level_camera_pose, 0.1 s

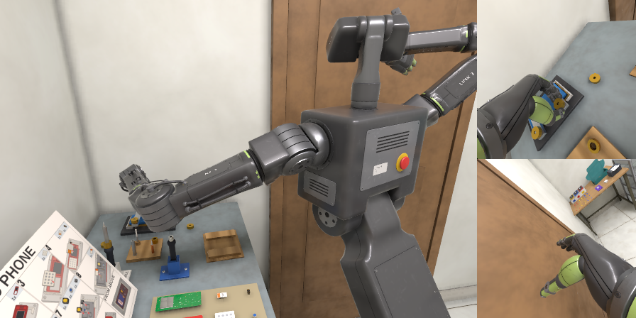R 549 -8 1073, 7 14 99, 97 20 -10, 96, tips 15 -12 123, 21 106 124, 4 106 125, -13 107 122, -28 104 102. L -303 517 914, -1 100 0, -20 -1 -98, 18, tips 15 -31 124, 23 -64 125, 6 -64 124, -10 -42 57, -22 -42 52. Base. Camera 578, -1 32 95, 100 2 0
R637498518507514599597520490096t500500500i500500500m500500500r500500500l500500500 L424629479499600500480499402018t500500500i500500500m500500500r500500500l500500500 B500500500

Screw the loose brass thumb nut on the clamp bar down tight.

R637498518507515599597520490096 L424629479499600500441500419004t500491498i500504499m500503499r500499499
